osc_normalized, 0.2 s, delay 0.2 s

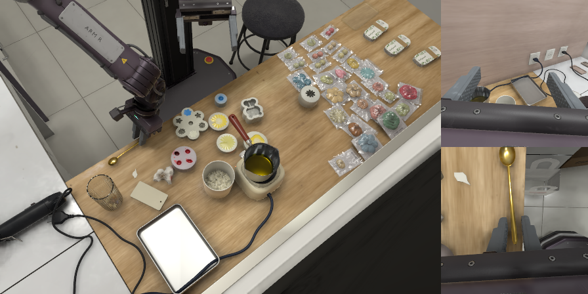R 369 -405 21, 3 -34 -94, -99 -11 0, 20. L 455 -218 376, 84 -52 -17, -53 -85 0, 97. Camera 854 -518 937, -32 29 -90, 60 80 4

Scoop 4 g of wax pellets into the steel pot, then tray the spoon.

[0.001, 0.000, -0.002, 0.000, 0.000, 0.000, 1.00, 0.000, 0.000, 0.000, 0.000, 0.000, 0.000, -0.76]
